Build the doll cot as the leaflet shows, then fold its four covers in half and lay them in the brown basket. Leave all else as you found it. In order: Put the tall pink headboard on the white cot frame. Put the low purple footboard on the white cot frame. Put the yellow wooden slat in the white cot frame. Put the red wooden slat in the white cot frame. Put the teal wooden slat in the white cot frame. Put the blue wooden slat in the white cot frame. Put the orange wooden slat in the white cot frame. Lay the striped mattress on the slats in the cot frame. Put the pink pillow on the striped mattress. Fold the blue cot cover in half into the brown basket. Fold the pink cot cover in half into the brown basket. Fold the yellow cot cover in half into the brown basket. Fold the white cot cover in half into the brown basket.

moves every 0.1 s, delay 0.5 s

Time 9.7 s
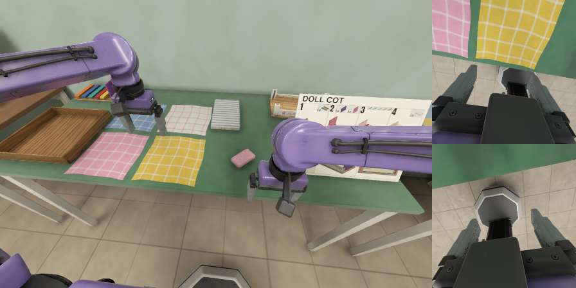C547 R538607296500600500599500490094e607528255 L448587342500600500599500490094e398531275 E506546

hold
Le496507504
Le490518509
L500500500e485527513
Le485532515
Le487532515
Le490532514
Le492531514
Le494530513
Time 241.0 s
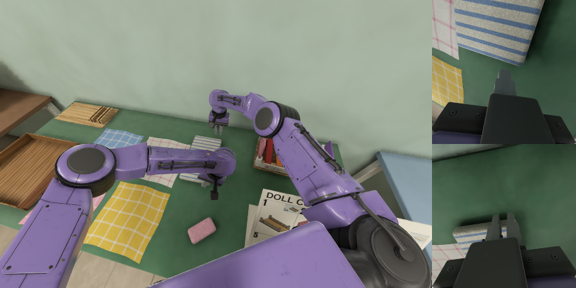C552 R506663391500600500598501479013e541575322 L489663318466594507592535480000e437575287 E482552

hold
hold
hold
hold
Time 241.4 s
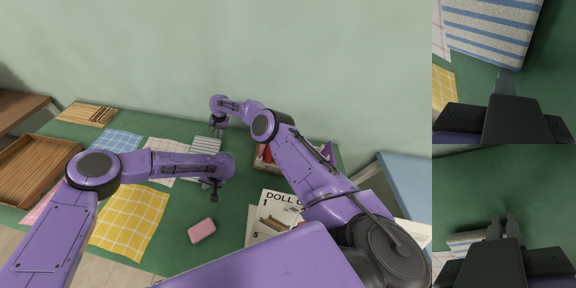C552 R506669391500600500598500479013e540581321 L489669318466594507592535480000e438580286 E482552

hold
hold
R499499501
hold
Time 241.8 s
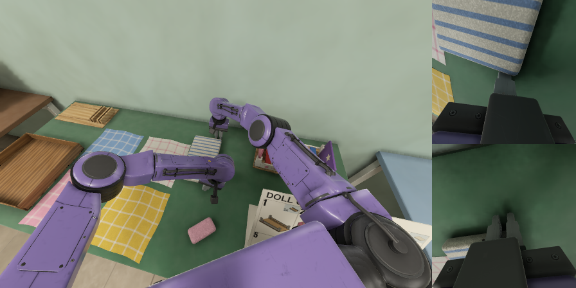C552 R506672391499600500598501479013e539584321 L489672318466594507592535480000e439581286 E482552

hold
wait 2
R500501498 L500501501
R499502496 L501501503
R499501495 L501502505
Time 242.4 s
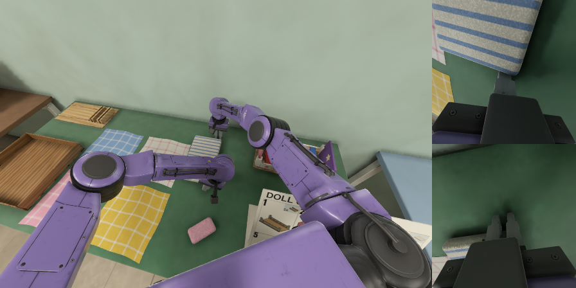C552 R506672391500600500598501479013e539585321 L489672318466594507592534480000e439581286 E482552

R499501494 L502501506
R499500495 L501500505
R499500495 L501500504
R499500494 L501500506
R498501493 L501500506
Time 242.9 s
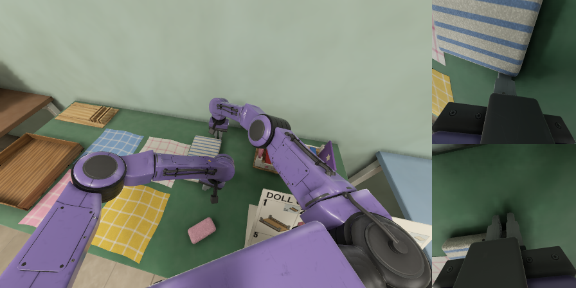C552 R506673391500600500598501479013e539584321 L489672319466594507592534480000e439582286 E482552

R498501494 L500499506
hold
hold
hold
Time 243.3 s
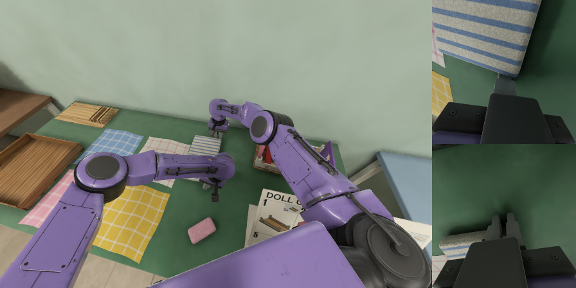C552 R506673389499600501598501479013e540581321 L490673320466594507592534479000e440582286 E482552

R499501497
hold
hold
R499501497 L500500501
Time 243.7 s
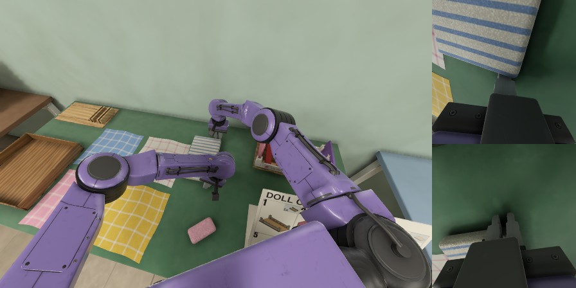C552 R506672389499600501598501479013e540579322 L490673321466594507592534479000e440582286 E482552

R499500497 L500499502
R499498497 L500497502
R499495498 L500494502
R499491498 L500491502e497496500
R499488498 L500487501e495496500
R500484498 L500483501
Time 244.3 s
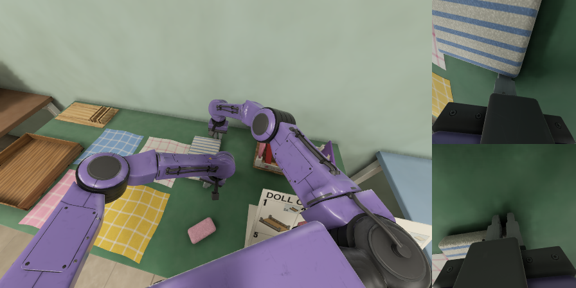C552 R505673388499600501598501479013e540579322 L490672321466594507592534479000e441582286 E482552

R500482499 L500481501
R500486499 L500486501
hold
hold
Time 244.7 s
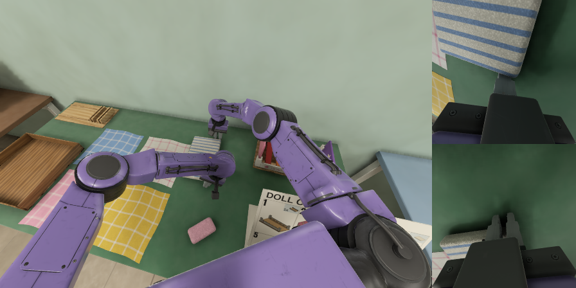C552 R505671388500600501598501479013e540577322 L490671321466594507592534479000e440582286 E482552

hold
hold
R500507500 L500507500
R500514500 L500514500
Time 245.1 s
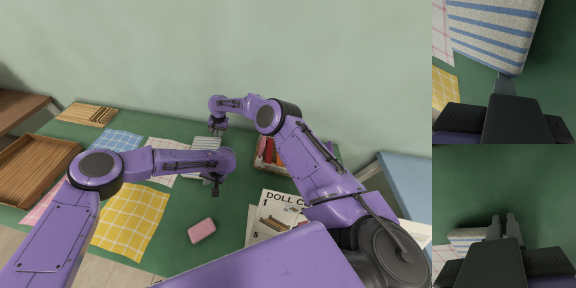C552 R505666387500600501598501479013e542572322 L490666322466594507592534480000e439579287 E482552

R500518500 L500518499
R500517500 L500517500
R499513499 L499513501
R499509499 L500509500
R499505497 L500505503e499507499
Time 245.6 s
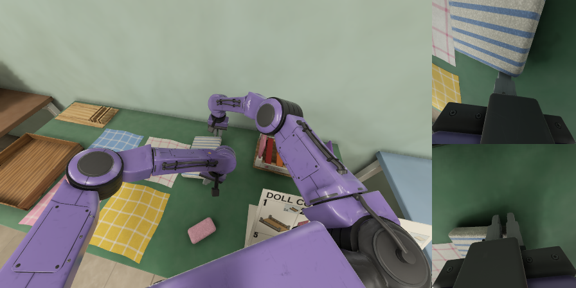C552 R505666387499600500598501479013e542572322 L490665322466594507592534480000e439579287 E482552

R498505495 L501503505
R498505493 L501502507
R498504492 L501501508
R497504491 L501501509
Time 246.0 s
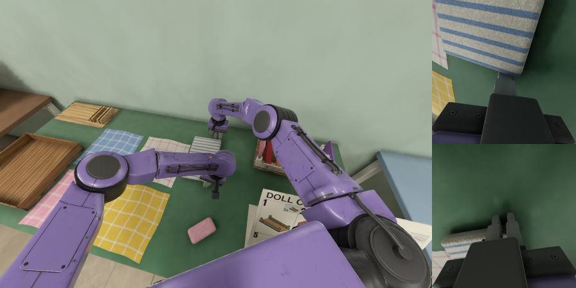C552 R505671388499600500598501479013e540577322 L490671321466594507592535480000e441582286 E482552

R497503491 L501501510501501500500
R497503492
hold
hold
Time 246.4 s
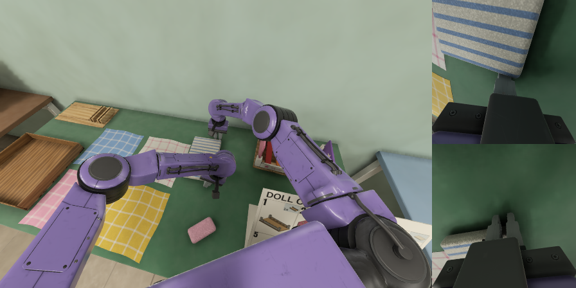C552 R505672388500600501598501479013e540577322 L490672322466594507592535480000e441583287 E482552

hold
R499502496
hold
hold
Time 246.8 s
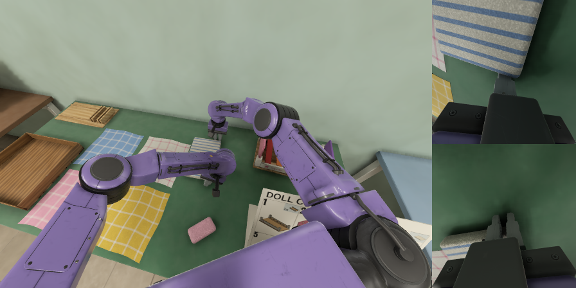C552 R505672386500600502598501479013e541575322 L491672323467594506592534479000e442584287 E482552

hold
R499499498 L500498502
R499496498 L500495503
R499492498 L500491503
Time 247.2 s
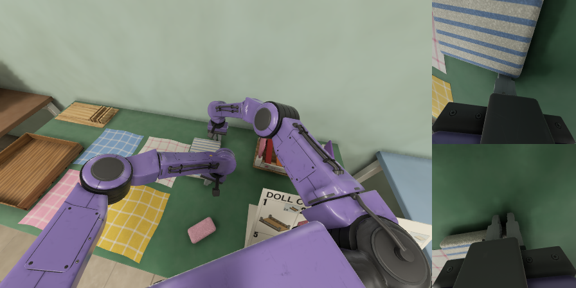C552 R505672385500600501598501479013e541574322 L491672324467594507592534479000e442584287 E482552

R500488498 L500487502
R500484498 L500483501
R500482498 L500481501
R500486499 L500485501
R500492499
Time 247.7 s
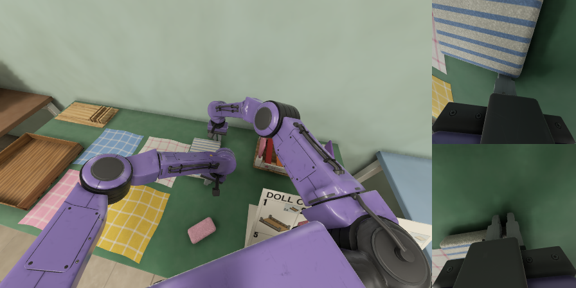C552 R505672385500600501598501479013e541573322 L491672324466594507592534479000e442583286 E482552

hold
hold
hold
hold
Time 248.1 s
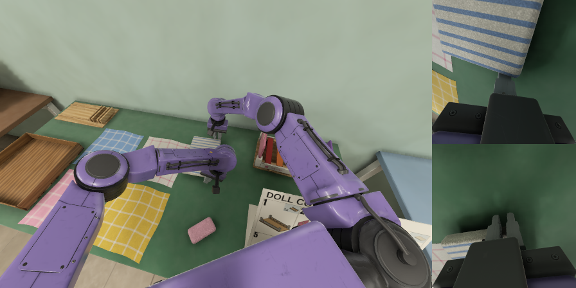C552 R505668384499600501598501479013e542569322 L491668325466594507592534479000e441580287 E482552

R499497498 L501496502e497502499
R499495497 L501494503e499502500
R499493497 L501492503e499499500
R499493497 L500492502
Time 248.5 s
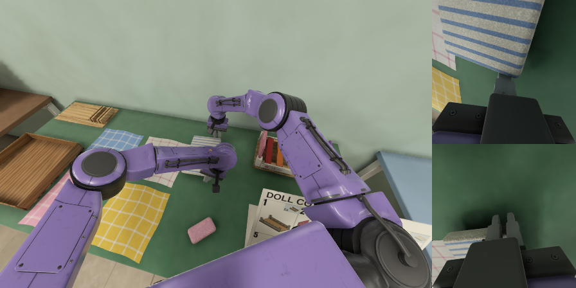C552 R505665384500600501598501479013e542567322 L491665325466594507592534479000e441578287 E482552

R499493497 L500491502
R499493498 L500492502
R499493498 L500492501
R500492499 L500492501
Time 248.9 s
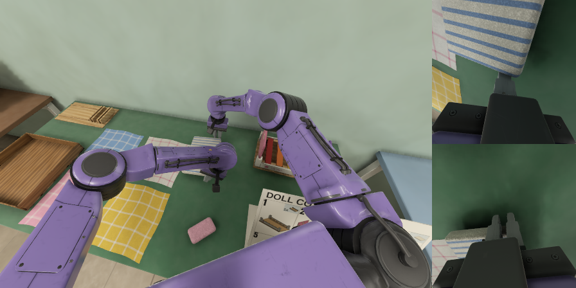C552 R505665384500600501598501479013e542567322 L491665325467594507592534479000e441579287 E482552

R500492499 L500492501
R500492499 L500492501
R499493499 L500492501
R499493499 L500492501
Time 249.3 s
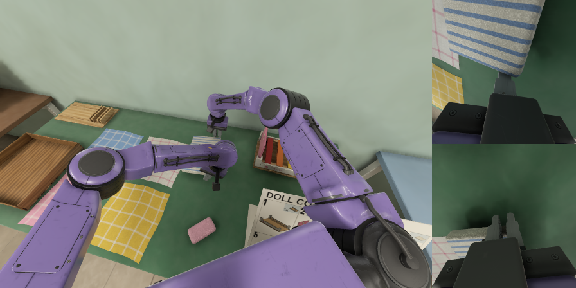C552 R504662384500600501598501479013e542564321 L491662325466594507592534479000e440578287 E482552

R499493499 L500492501
R499492499 L500492500
R500492499 L500491500
R500493499 L500492500
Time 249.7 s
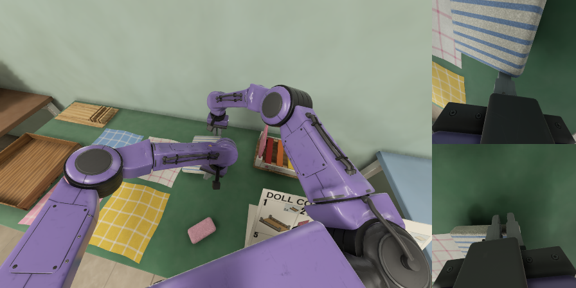C552 R505660384500600501598501479013e543562321 L491660326466594507592534479000e440576287 E482552

R500495499 L500494500
hold
hold
hold
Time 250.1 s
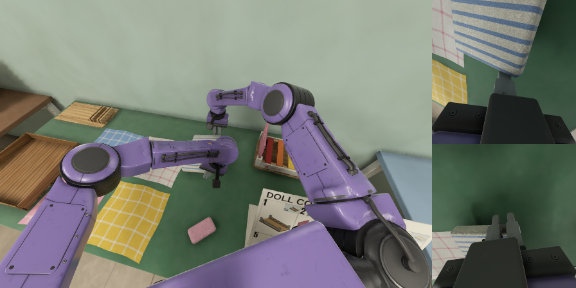C552 R504657384500600501598500479013e543561321 L491657326466594507592534479000e440574287 E482552

R504487498500503500500 L498486502500503500500e495496500
R508474495500506500500 L497473503500506500500
R511463493500509500500e514469495 L495463504501509500500
R512461492499511500500 L493461503501510500500
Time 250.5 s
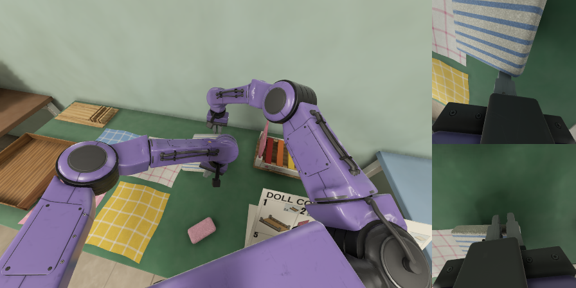C552 R504655384500600501598501479013e543559321 L491655326466594507592534479000e440573287 E482552

R513462492499512500500 L492462503501511500500
R514463493499512500500 L492462504500512500500e482482495
R514464493499512500500 L492463504500513500500
R514464492499512500500 L492464504500513500500
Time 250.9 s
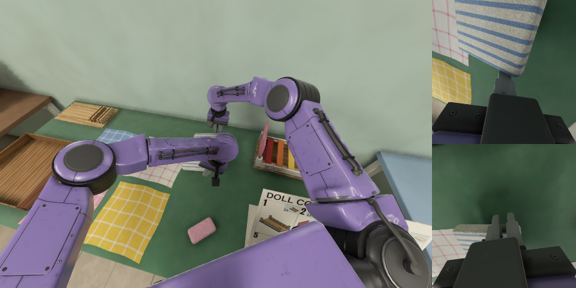C552 R506652383500600501597501476013e545556320 L491651326467594508591534477000e438571286 E482552

R514465491500513500500 L492465504500513500500
R515465491500513500500 L492465505500513500500e485487494
R515467491500513500500 L492466506500513500500e487490495
R515468491499513500500 L492468507500513500500e487492495
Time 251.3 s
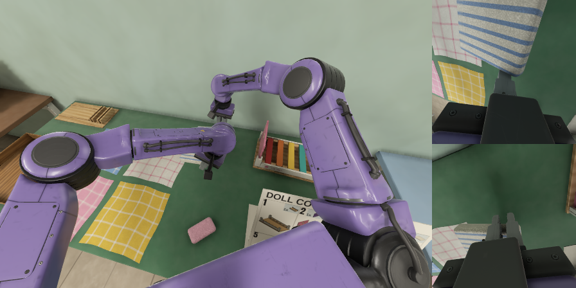C552 R510639381500600501593501464013e549546317 L488639327468594512587534466000e433564285 E482552

R514469490499514500500 L492469507500514500500e488492495
R514470489499514500500 L493470507500514500500e486493494
R513471488499514500500 L493470507501514501500e488495495
R513472488500514500500 L493471508501514500500e489495495
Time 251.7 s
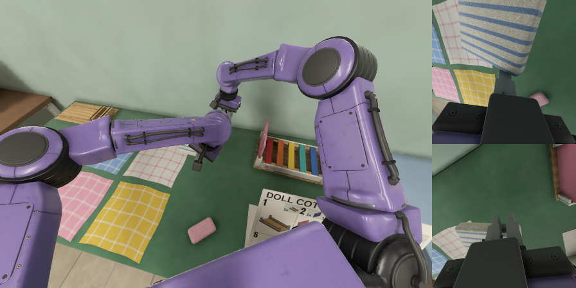C552 R515627378500600501587501450013e554536312 L486626328471594517581534452000e427558283 E482552

R513474488500514500500 L493473509500514500500e489496495
R512475488500514500500 L494475509500514500500e490498496
R512476487499514500500 L495476509500514500500
R511478486499514500500 L495478510500515500500
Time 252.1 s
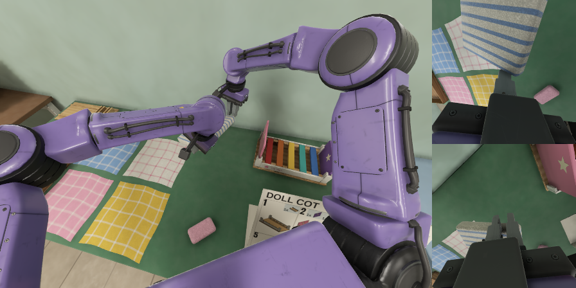C552 R520616375500600501577501437013e557528307 L483616330474594521573534440000e422556281 E482552

R511480485499514500500 L495479511500515500500
R511481485500515500500 L495481511501515500500
R510484485500515500500e507488483 L496485511501515500500
R510487486500514500500 L497488511501514500500
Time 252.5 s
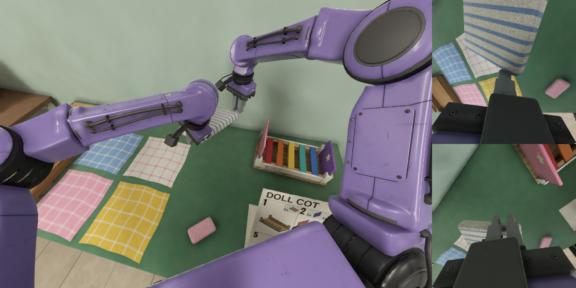C552 R525607371500600501566501425013e560522301 L480606333478594525562534429000e419554280 E482552

R506492490499510500500 L498492508500510500500
Le499506501
hold
hold
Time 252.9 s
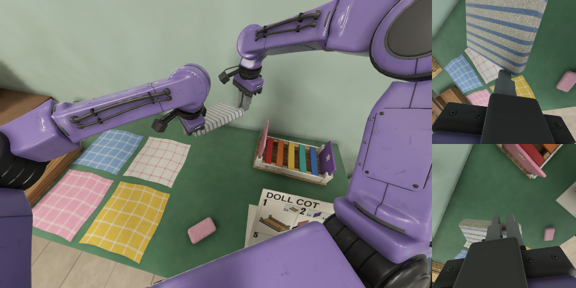C552 R528600367500600501554501416013e562516294 L479600336482594528550534420000e416555279 E482552

L501500500
hold
B500500497
B500500488
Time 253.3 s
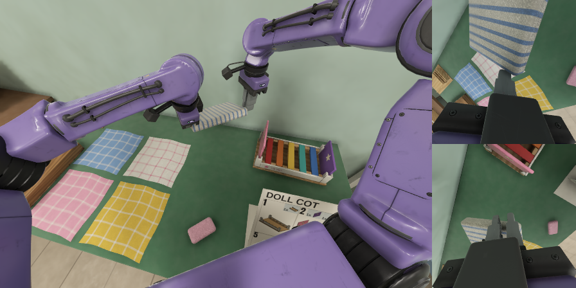C552 R531596363500600501540501409013e563514290 L478596340486594531538534414000e415556279 E482552

B500500474
R501500500 L502500500 B500500461
B500500449
R503500499 L503500500 B500500440
